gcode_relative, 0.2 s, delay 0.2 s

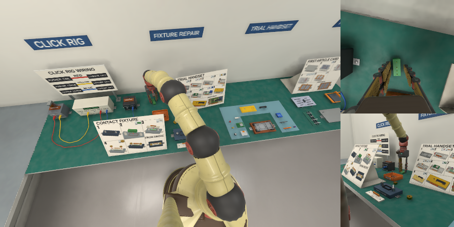R 674 448 36, -1 0 -100, 50 -86 0, 41. Base. Camera 47 209 939, 49 7 -87, 15 -99 0

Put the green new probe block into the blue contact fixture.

G91 G1 X-0.2 Y0.0 Z-1.0 A0.0 B0.0 C0.0 S38.4
